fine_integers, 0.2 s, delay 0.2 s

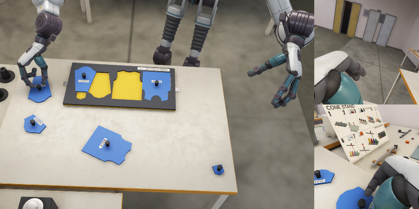R 808 -407 39, 35 37 -86, 73 -69 0, 16, tips 21 32 153, 23 84 155, 8 54 92. L 650 457 316, 57 -48 -67, -71 -70 -10, 119, tips 21 13 152, 30 -130 154, 6 -130 154. Camera 1408 330 1089, -56 -18 -81, -39 92 7
80805,-40713,3860,-26107,-11214,-7097,1617,2115,3239,15327,2286,8398,15470,847,5393,9249,65043,45684,31562,24461,-10785,11488,11900,2138,1349,15195,2995,-12956,15361,580,-13007,15449

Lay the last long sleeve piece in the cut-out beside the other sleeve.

81512,-40081,2887,-26139,-11213,-7127,334,2122,4255,15346,2391,7480,15492,846,5393,9351,64988,45661,31611,24451,-10787,11499,11900,2134,1348,15194,2994,-12955,15362,580,-13005,15450
